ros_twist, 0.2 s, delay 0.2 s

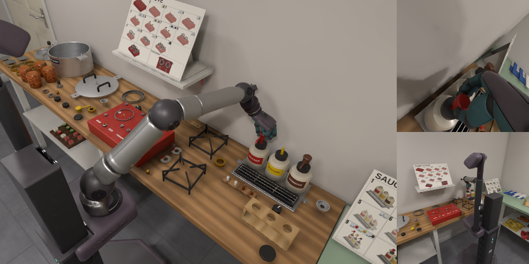R 680 -304 184, 8 1 -100, 34 -94 2, 18, tips 15 29 124, 24 62 125, 5 62 124, -10 43 56, -22 42 51. Base. Camera -203 -621 942, 61 46 -65, 64 -77 5

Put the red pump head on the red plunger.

twist: {linear: {x: 0.002, y: -0.002, z: 0.025}, angular: {x: 0.00, y: 0.00, z: 0.00}}
gripper: {position: 0.004}
thumb: {thumb_x: 0.000, thumb_y: 0.000, thumb_z: 0.000}
index: {index_x: 0.000, index_y: 0.000, index_z: 0.000}
middle: {middle_x: 0.000, middle_y: 0.000, middle_z: 0.000}
ring: {ring_x: 0.000, ring_y: 0.000, ring_z: 0.000}
little: {little_x: 0.000, little_y: 0.000, little_z: 0.000}
cmd_vel: {linear: {x: 0.000, y: 0.000}, angular: {z: 0.00}}
